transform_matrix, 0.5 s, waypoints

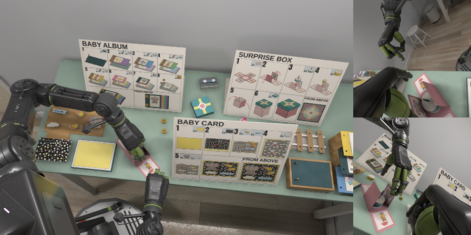R 365 65 113, 23 45 -86, 52 69 50, 0, tips 21 44 80, 18 45 123, 6 44 75, -10 40 66, -22 38 59. L 348 209 103, 11 0 -99, -15 99 -2, 96, tips 15 12 123, 24 -106 124, 6 -106 125, -10 -40 70, -22 -38 63. Base. Camera 328 -180 1147, 20 37 -91, 88 -47 0
right matrix: -0.824 0.517 0.232 0.365 0.562 0.694 0.449 0.065 0.071 0.501 -0.863 0.113; gripper: 0.000; thumb: 0.021 0.044 0.080; index: 0.018 0.045 0.123; middle: 0.006 0.044 0.075; ring: -0.010 0.040 0.066; little: -0.022 0.038 0.059
left matrix: -0.982 -0.148 0.114 0.348 -0.149 0.989 -0.001 0.209 -0.113 -0.018 -0.993 0.103; gripper: 0.096; thumb: 0.015 0.012 0.123; index: 0.024 -0.106 0.124; middle: 0.006 -0.106 0.125; ring: -0.010 -0.040 0.070; little: -0.022 -0.038 0.063
base: 0.000 0.000 0.000

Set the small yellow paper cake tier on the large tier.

right thumb: 0.022 0.044 0.080; index: 0.017 0.047 0.124; middle: 0.006 0.044 0.076; ring: -0.010 0.040 0.067
left matrix: -0.989 -0.057 0.134 0.348 -0.059 0.998 -0.009 0.222 -0.134 -0.017 -0.991 0.127; gripper: 0.072; thumb: 0.015 -0.005 0.125; index: 0.023 -0.089 0.126; middle: 0.006 -0.093 0.125; ring: -0.010 -0.040 0.066; little: -0.021 -0.039 0.060
